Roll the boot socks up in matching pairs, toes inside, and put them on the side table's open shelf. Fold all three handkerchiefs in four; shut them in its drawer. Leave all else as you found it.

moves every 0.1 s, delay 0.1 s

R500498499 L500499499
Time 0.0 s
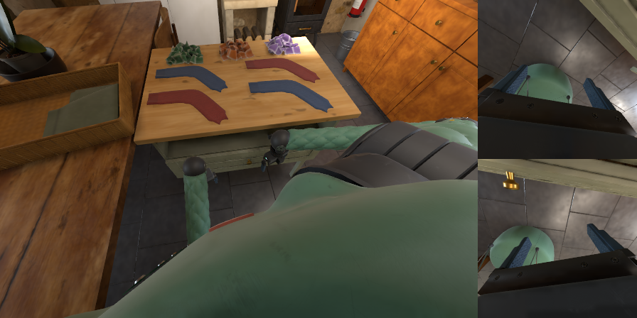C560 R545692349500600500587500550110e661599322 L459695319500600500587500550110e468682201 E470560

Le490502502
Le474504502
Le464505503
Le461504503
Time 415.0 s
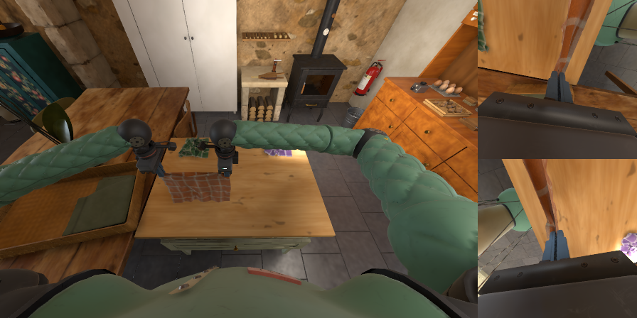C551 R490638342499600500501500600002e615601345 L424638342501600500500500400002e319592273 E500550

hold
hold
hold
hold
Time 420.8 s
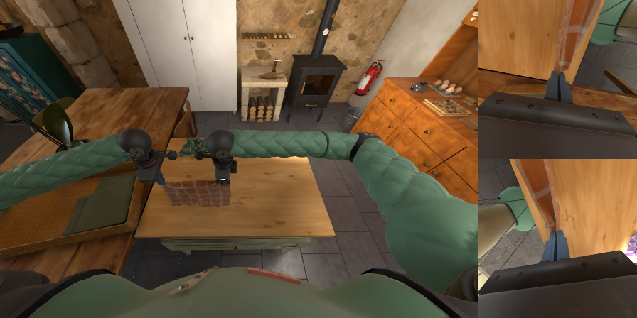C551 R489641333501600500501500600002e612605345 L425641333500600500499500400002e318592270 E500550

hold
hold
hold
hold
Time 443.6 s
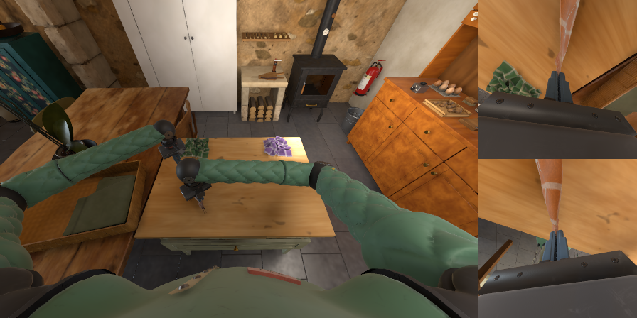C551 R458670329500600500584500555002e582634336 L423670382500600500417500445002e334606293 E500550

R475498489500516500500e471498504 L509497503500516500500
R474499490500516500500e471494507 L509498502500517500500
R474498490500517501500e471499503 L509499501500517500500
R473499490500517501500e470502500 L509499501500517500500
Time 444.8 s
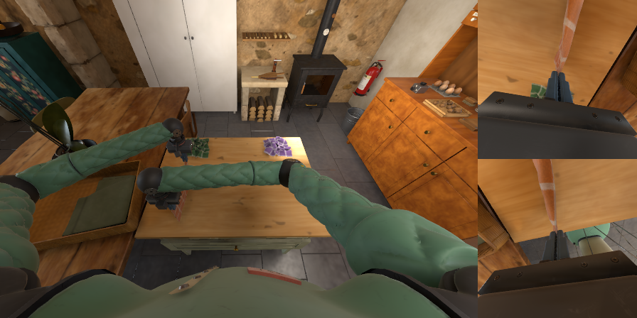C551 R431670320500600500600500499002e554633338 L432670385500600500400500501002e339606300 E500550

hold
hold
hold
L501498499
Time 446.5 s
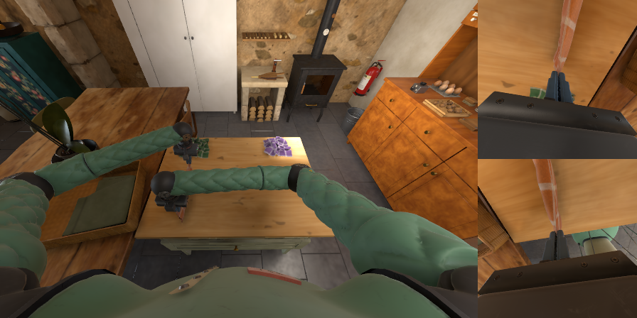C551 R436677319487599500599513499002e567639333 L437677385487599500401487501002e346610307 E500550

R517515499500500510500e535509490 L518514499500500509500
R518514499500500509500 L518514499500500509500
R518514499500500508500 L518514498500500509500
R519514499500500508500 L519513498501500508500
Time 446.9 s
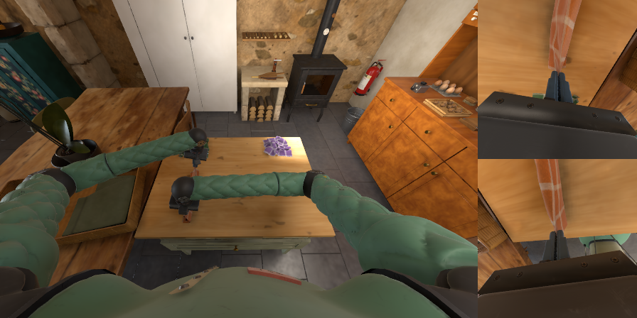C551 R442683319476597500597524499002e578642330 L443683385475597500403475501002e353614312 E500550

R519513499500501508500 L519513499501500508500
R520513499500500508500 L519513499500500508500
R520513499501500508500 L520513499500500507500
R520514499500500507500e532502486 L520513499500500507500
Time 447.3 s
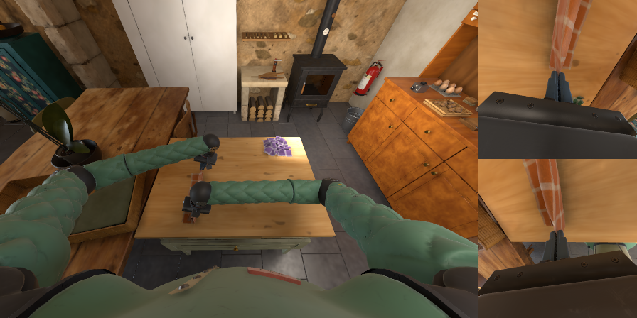C551 R450689319465594500594535499002e593646323 L450689385464593500407464501002e363619319 E500550

R519513499500500506500e530500487 L520513499500500507500
R520513499500500506500e529500486 L520513499500500506500
R521513498500500505500e529500485 L520513499500501505500
R521513499500500505500e527498487 L521512499501501504500
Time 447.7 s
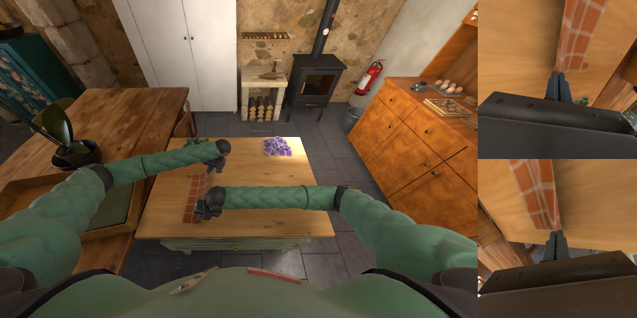C551 R458695319456590500590544499002e606647316 L459696385456590500410456501002e373623324 E500550

R520513499500500504500 L521511499501500504500
R521513499500500503500 L521512499500500503500
R521511499500500503500 L521511499500500502500
R520510499 L519511499500500502500
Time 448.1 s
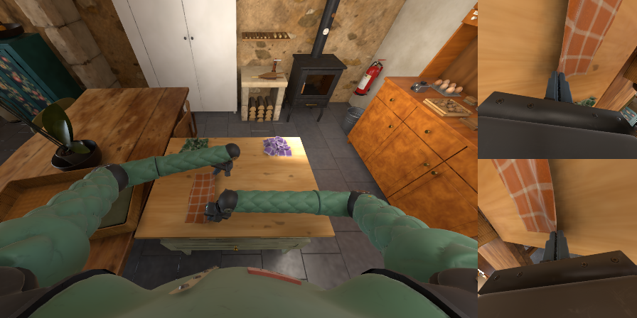C551 R468702319451587500587549499002e619646308 L468702385451587500413451501002e385628328 E500550

R516509499500500502500 L516508499
R511506499 L511505499
R506503499 L506502499
R503500499 L503501499
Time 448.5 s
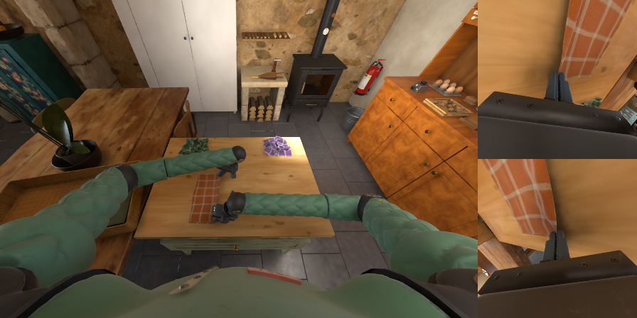C551 R472705319450586500586550499002e624646305 L473705385450587500413450501002e389630329 E500550

hold
hold
L499498499500500501500
hold
hold
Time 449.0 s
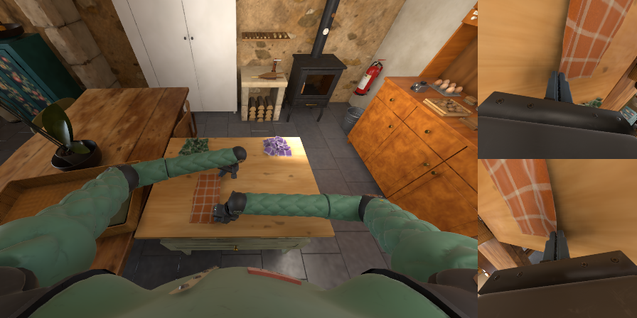C551 R473705319450586500586550499002e625645305 L473705385450586500414450501002e391630329 E500550

hold
hold
R499499499
R498499500 L499499499
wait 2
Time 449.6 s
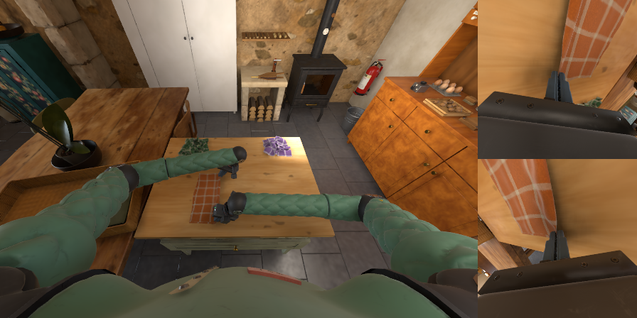C551 R472705319450586500586550499002e624646305 L473705385449586500414449501002e391630329 E500550

hold
R499499499501500500511 L499497500500500500511
R498498498501500500524 L497497500500500500524
R497497498500500500500 L497497499
R497497499 L497497498
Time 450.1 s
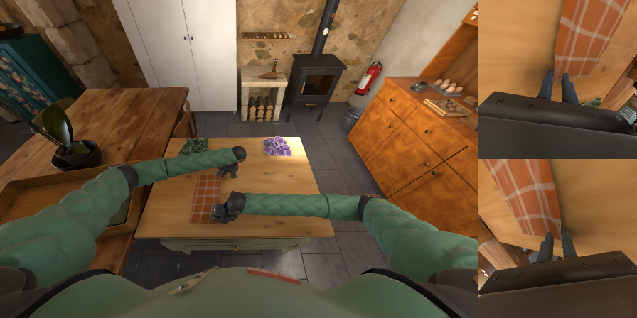C551 R472705319450586501586550499026e624646305 L472705385449586500414449501026e390630329 E500550

hold
hold
R501496499 L501496500
R503493499 L503493500
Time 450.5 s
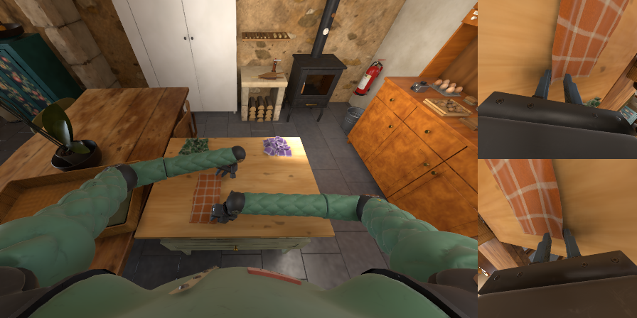C551 R471704319450586500586550499026e623646305 L472704385449586500414449501026e390629329 E500550

R505491499e504492506 L505490499e505493508
R506488499 L507488498e505488512
R507486499 L508485499e506483515
R508486499 L508485499e506480517
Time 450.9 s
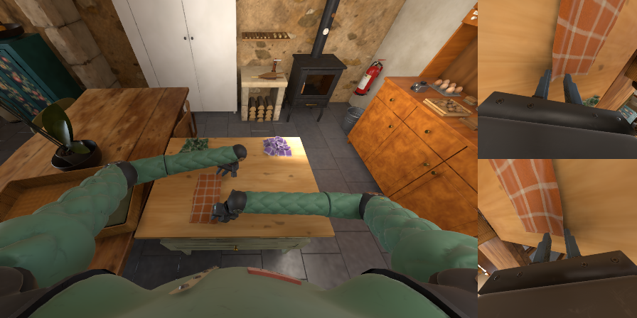C551 R474700320450586501586550499026e626643306 L474700385449586500414449501026e390625333 E500550

R508485498 L508484500e506477518
R507487498 L507486499e507479516
R504491499 L505491499e506487510
Le504496504
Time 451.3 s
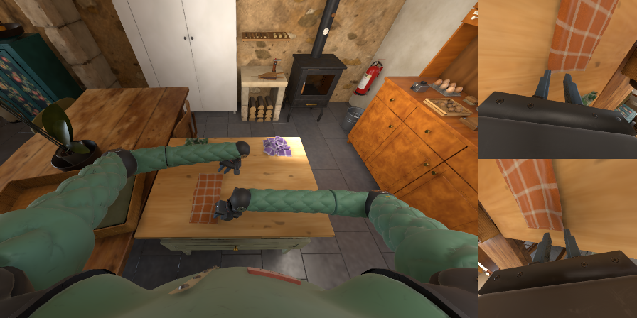C551 R477695319450586501586550499026e629640306 L477695385449586501414449501026e391616339 E500550

hold
L499498499
hold
R501498501500499499500 L499498500501499499500e501497502
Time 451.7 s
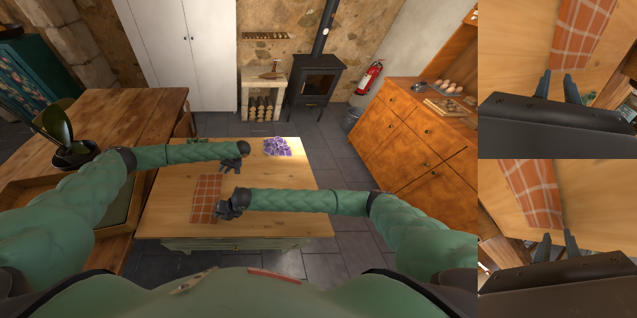C551 R477695319450586500586550499026e629640306 L477695385449586500414449501026e392616339 E500550

R503497502501498497497 L498496501501497497497e498493503
R505494505502497494500 L496494503502495495500e493495500
R507493507502495492500 L494492505503493492500
R510491510502493491500 L493490507503491490500
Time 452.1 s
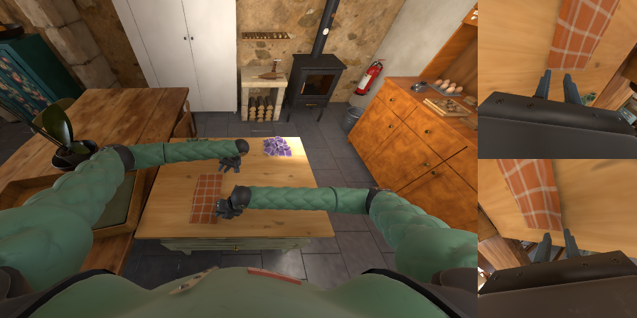C551 R478693321455589500589545503023e628637311 L476693386454589500411454495023e387614339 E500550

R511489512502492489495 L492488509504490489495
R512488513503492488500 L492488509504490489500
R512488513503492488500 L492488509504489489500
R511490515503491489500 L491489509504489490500
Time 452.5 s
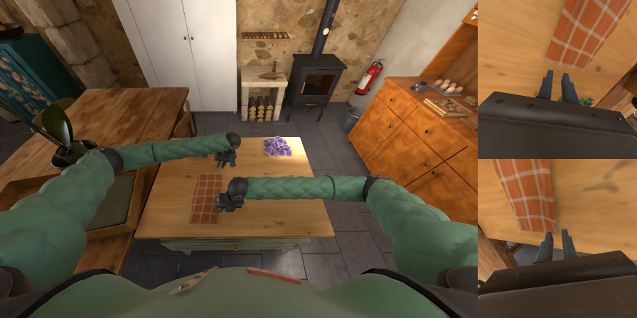C551 R484689326469595499594530515018e625629321 L474689390469595499407469480018e379614334 E500550

R509490518502490490495 L488490510504488490495
R507492521502489492500 L484492510503487491500
R504494524502488493500 L481494510503487493500
R501496528502487495500e488480521 L478496510503486495500
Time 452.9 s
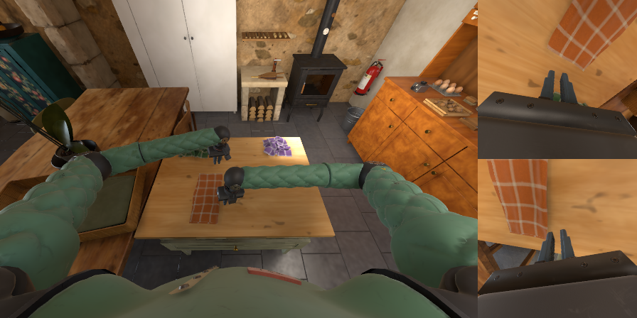C551 R487686335482598499594517531013e621621329 L468686395483598499409484461013e370614328 E500550

R500496531502486496496e488479521 L475498510502485496496
R499497533502485496500 L472499511501485496500
R499498533502484496500 L472498511501485497500
R498498533502484497500 L472498511502484497500
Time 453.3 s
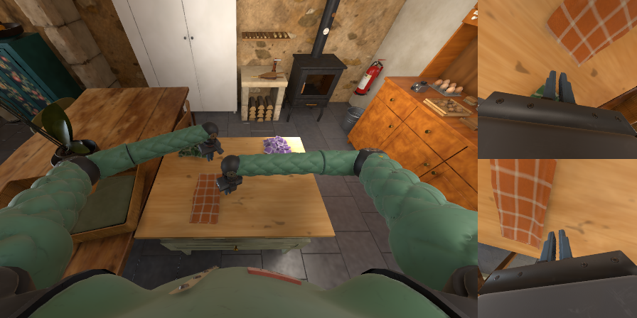C551 R487685347488599498587511548008e618615336 L458685399489599499418490444008e365614324 E500550

R499498533501485497500 L473499510502485497500
R499498533501485497500 L473498510501485497500
R499497534502485497492e483483515 L473498511501484497492
R498498533502485497500 L473498512502485497500
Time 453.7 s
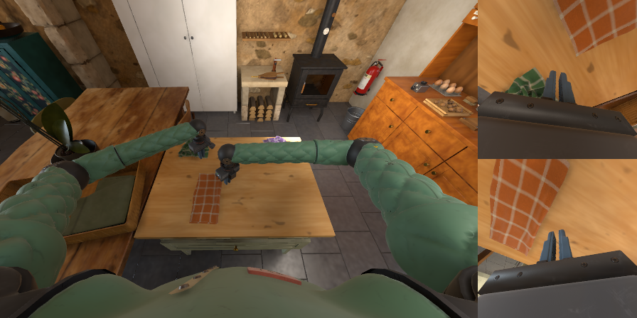C551 R486684362494600498574506567008e613608342 L446685404494600498432494426008e358613318 E500550

R496497534502485497500 L473498511502485497500
R494499533501485497500 L474500510501485497500
R490499533501485498500 L476500510501486498500
R485501533501485499500 L476500510501487499500
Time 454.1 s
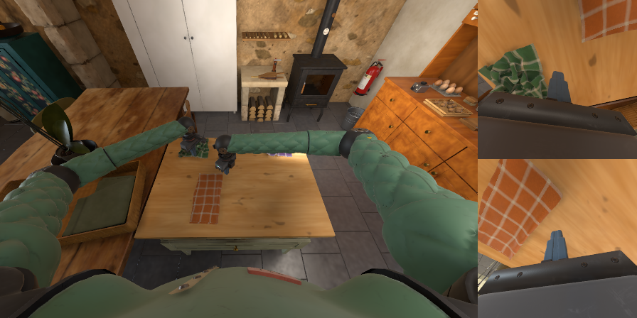C551 R485685377499600499557502582000e605602347 L434686409499600499451499413000e354613314 E500550

R481502534502486499500e465494513 L478501510501487499500
R477503533501487499500 L479502508501488500500
R473503533501486500500 L480502507501488500500
R472503533501486500500 L481502508500489500500
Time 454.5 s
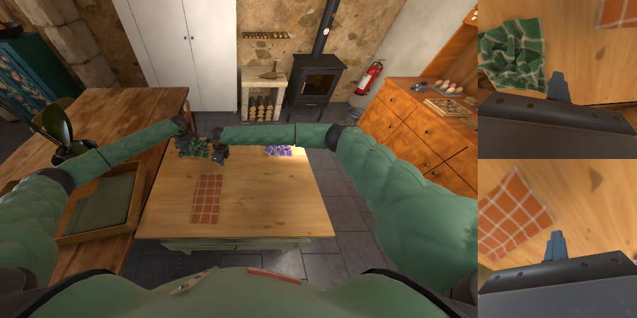C551 R476686392501600499538500593000e592599352 L424687414500600500469500405000e351613311 E500550

R472503534501487500500 L481502508500489500500e504500505
R472503532501487501500 L482503508500489500500
R472503532501487501500 L481502508500489500500
R475503528501488500500e451501502 L483502507500490501500
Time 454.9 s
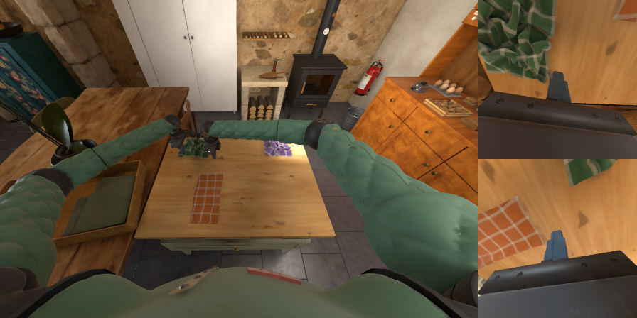C551 R464688406501600500518500598000e576599355 L416689418501600500485500401000e351612310 E500550

R479502524501490500500e455500501 L486501505501491501500
R486501517501493500500 L491500503501494500500
R492500509500496500500 L494499502500497500500
R497499504500498501500 L498498501500498500500
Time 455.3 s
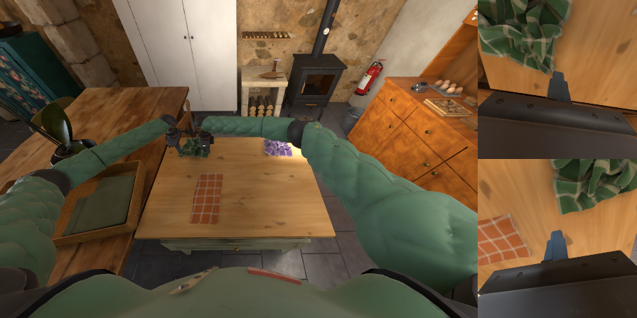C551 R455690417501600500503500600000e561598356 L410690420500600500498500400000e351612309 E500550

hold
R502499499501500500500
hold
hold
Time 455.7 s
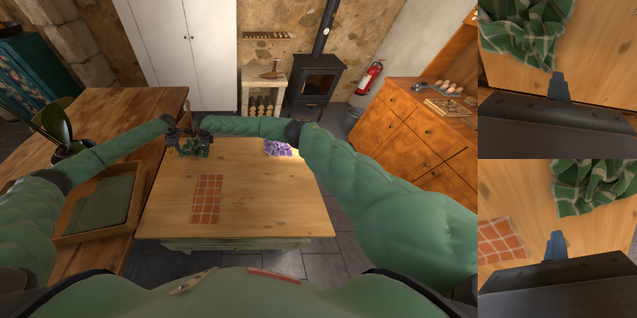C551 R454690419500600500501500600000e560598356 L409690421500600500500500400000e351612309 E500550

hold
R501498499 L501498499
R502497499 L502497499
hold
